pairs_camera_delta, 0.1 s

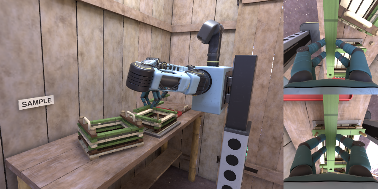R 132 16 1308, -2 98 19, 82 13 -55, 20, tips 19 -18 131, 19 19 131, -19 18 131, -19 -18 130. L 48 56 981, -4 98 18, -83 -13 54, 20, tips 19 18 130, 19 -18 131, -19 -18 131, -19 18 130. Base. Camera 437, 4 -98 -19

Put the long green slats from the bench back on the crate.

R: position x=-44 y=+1 z=-27 rotation rx=-0.1 ry=-0.1 rz=+0.5 grip=-15 thumb thumb_x=+0 thumb_y=+15 thumb_z=-6 index index_x=+0 index_y=-24 index_z=-12 middle middle_x=+0 middle_y=-23 middle_z=-10 ring ring_x=+0 ring_y=+21 ring_z=-9 | L: position x=+42 y=-5 z=+59 rotation rx=+0.5 ry=+0.1 rz=-0.4 grip=-15 thumb thumb_x=+0 thumb_y=-15 thumb_z=-5 index index_x=+0 index_y=+23 index_z=-11 middle middle_x=+0 middle_y=+23 middle_z=-11 ring ring_x=+0 ring_y=-22 ring_z=-9 | base forward=+0 left=+0 turn_left=+0.0
